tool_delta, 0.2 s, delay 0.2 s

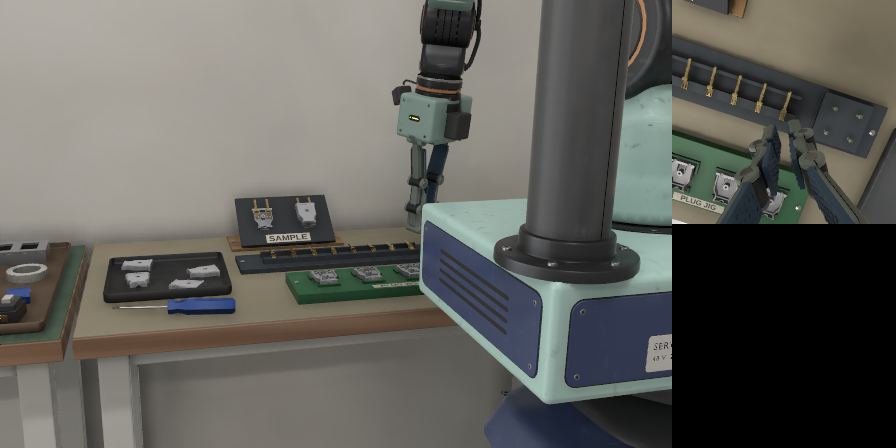R 127 261 1068, -8 99 8, 68 0 73, 11. Base. Camera 1179, 0 25 97, 100 -1 0

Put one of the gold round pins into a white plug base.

R529513513490510563500
